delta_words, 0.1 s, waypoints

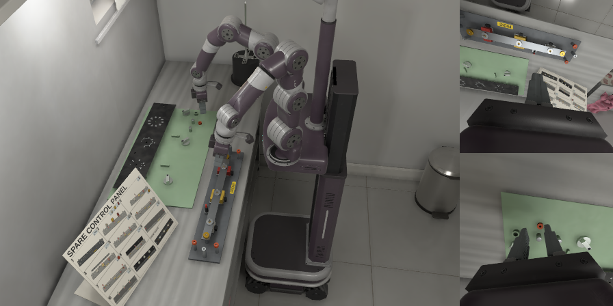R -177 1395 1767, 0 100 0, 16 0 -99, 33. L -80 1166 1167, -21 98 3, -14 0 -99, 0. Base. Camera 2309, -2 69 72, 100 3 0

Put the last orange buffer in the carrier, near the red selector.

R left 15 down 24 near 4 ccw 1 L right 1 tipaway 0 B500500500
